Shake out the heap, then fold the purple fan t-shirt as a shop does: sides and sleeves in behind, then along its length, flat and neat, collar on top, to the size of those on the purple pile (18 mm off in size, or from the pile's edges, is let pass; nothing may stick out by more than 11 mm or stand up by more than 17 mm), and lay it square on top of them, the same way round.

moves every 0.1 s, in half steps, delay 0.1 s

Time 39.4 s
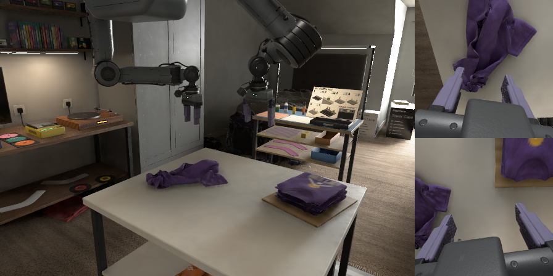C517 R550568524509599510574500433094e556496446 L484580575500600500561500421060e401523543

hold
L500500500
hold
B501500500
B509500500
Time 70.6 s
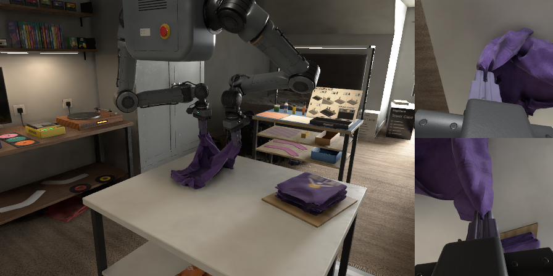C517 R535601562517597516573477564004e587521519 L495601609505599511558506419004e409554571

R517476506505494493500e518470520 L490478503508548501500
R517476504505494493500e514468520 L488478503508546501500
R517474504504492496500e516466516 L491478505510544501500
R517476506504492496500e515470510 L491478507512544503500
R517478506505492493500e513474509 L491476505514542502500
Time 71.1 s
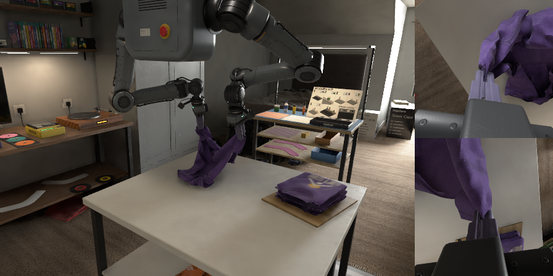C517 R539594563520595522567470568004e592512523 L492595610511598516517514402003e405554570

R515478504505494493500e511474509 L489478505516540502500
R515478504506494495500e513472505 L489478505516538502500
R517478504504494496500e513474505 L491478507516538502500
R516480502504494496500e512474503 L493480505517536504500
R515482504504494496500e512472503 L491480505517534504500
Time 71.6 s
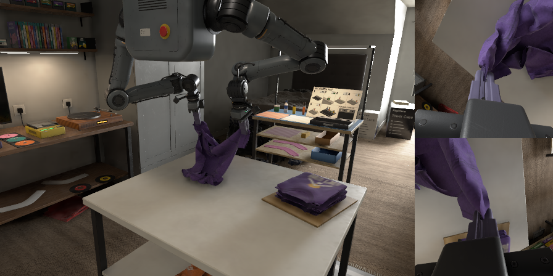C517 R544588565523593528561464570004e596505525 L489589611517595526479529407003e398552576

R513482505504494496500e510476503 L493478507514534502500
R512482503504494496500e512474503 L493480505512532503500
R512482503506494495500e510474501 L492482503512530503500
R512484503e510476499 L494484505512528503500
R506492503502498498500e506488499 L496490502506516501500
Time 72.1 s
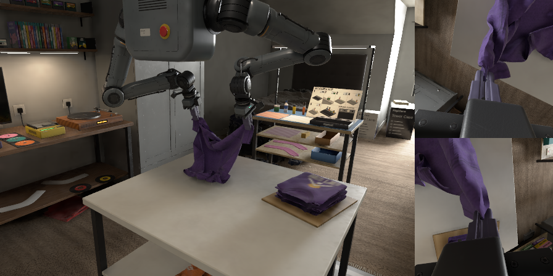C517 R547583566525591533556459572004e598497525 L487583612524592533451540423003e392549583

Re502496502
R500500498 L500500498500500500500
hold
hold
hold
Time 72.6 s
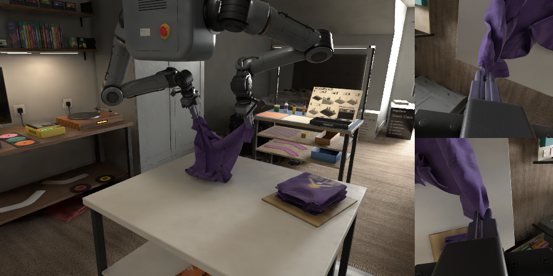C517 R548582566526591534555458572004e599495525 L487582613525591533445542428003e391549585

hold
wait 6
R522480514507500495500e508468503 L509480523507500495500
R543462527513500490500e517448492 L519460546515500490500
R559450538517500486500e521452471 L527450561517502486500
R561446537519500486500e521458453 L527446563519502486500e506486570
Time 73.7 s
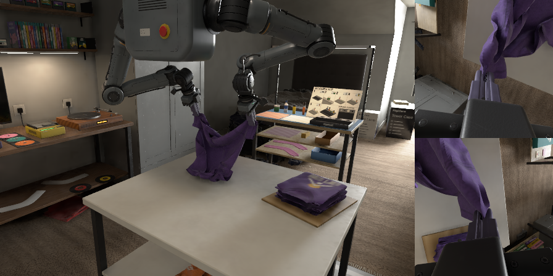C517 R553578569529588538553452570004e601490525 L489578618529588539447548430003e391548591

R563440539520500486500e522468429 L528440565520500486500e509482579
R567438539522500483500 L532438567520500484500e509466600
R565438541522498483500 L530438569520500484500e507446618
R561442539520498484500 L528442567520500484500
R552446534519500486500 L524450556517500486500
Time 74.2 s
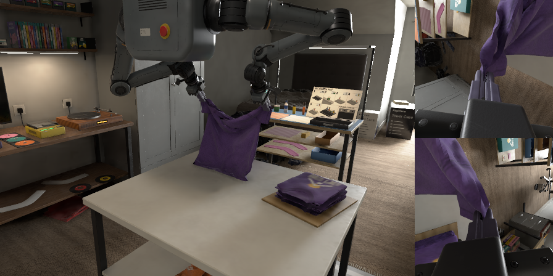C517 R571562579540574553545433559004e606479506 L497562636541574553455567441003e393539616

R544452531517500490500e499474438 L520456550515500490500
R528470517509500493500e497490456 L511474529509500493500e511440559
Le506458536
R498496504502500500500 L498496504e503482510
Le500498498
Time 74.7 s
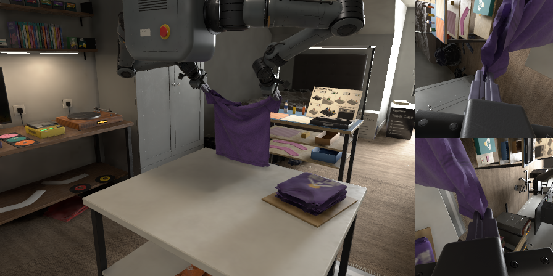C517 R581553585546565561539424552004e606474493 L501553646546564561461577449003e396521638

Le502500498
Le502500498
Le500498498
Le500498498
R500500500 L500500500
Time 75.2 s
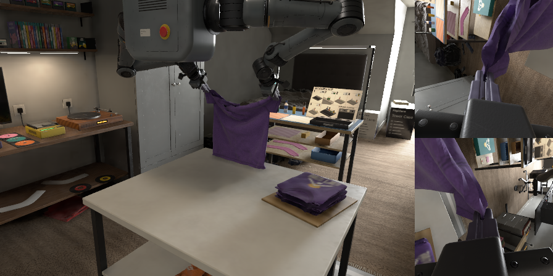C517 R581553585546564561539424551004e606474493 L501553646546564561461577449003e396521638

hold
R500498500 L500498502e501502494
R500490500e500490500 L500490500e499500492
R500476500e500476500 L500476498e500480496
R500462502e500466502 L500462500e499474492
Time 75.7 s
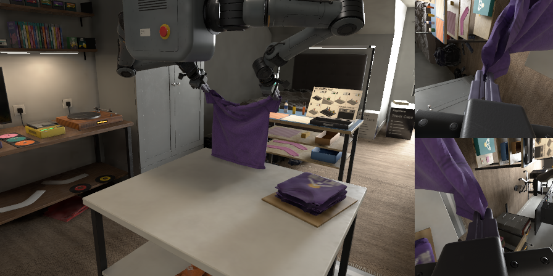C517 R581552585546564561539424551004e606473492 L501552646546564561461577449003e396521638

R500452502e500462504 L502450500e496500464
R500452500e500462504 L502452500e498502462
R500458498e500462502 L500458498e500482480
R498464502e500464500 L500458502e503456506
R500464502e500462500 L500462500e501452508
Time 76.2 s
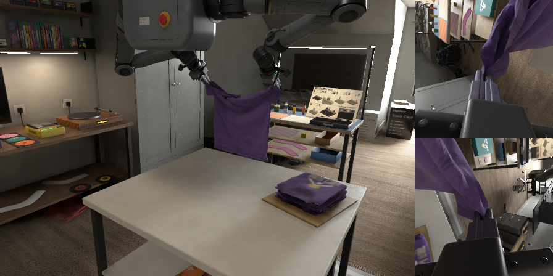C517 R581540585546564561539424551004e606463493 L501540646546564561461577449003e395518632

R500462500e500462500 L500462502e500458502
R500460500e500462502 L500462500e499468494
R500460500e500462502 L500460500e500468496
R500462502e500464500 L500462500e500460502
R500464502e500464500 L500464500e501456506
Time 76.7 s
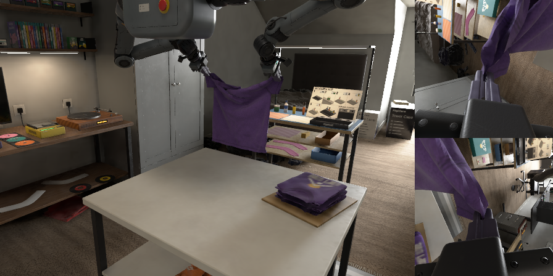C517 R581530585546564561539424551004e606453493 L501530646546564561461577449003e395507632

R500466500e500464500 L500464500e501456506
R500466500e500464500 L500464500e501452510
R500472500e500464498 L500472500e504422538
R500484500e500474498 L500486500e505430540
Re500490500 Le502470516
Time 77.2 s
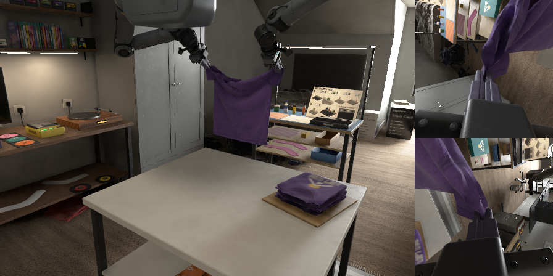C517 R581521585546565561539424551004e606443493 L501521646546564561461577449003e396492636

hold
hold
hold
L500498500
hold
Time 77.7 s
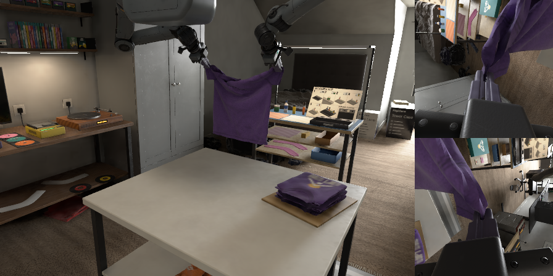C517 R581520585546564561539424551004e606442493 L501520646546564561461577449003e396489638

B499500500
B493500500
B483500500
B472500500
B461500500
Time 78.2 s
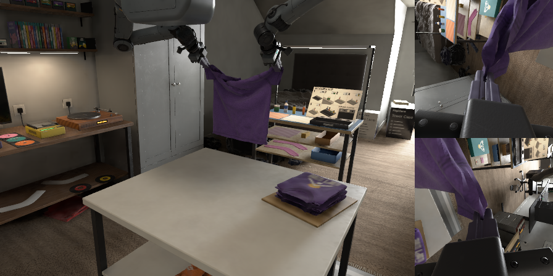C517 R579520583546564561539424551004e604441490 L499520644546564561461577449003e394489636

B452500500
L498500498 B445500500
B440500500
B437500500
B435500501
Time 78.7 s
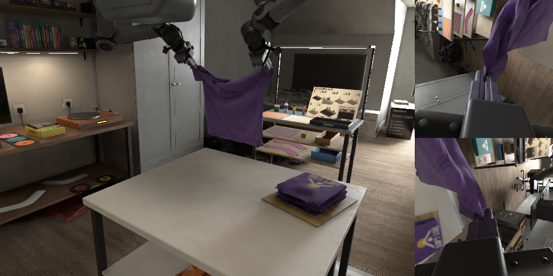C517 R562520561546564561539424551004e588442468 L483520622546564561461577449003e377488615

B436500501
B439500500
R500498502 B444500500
B450500500
B458500500
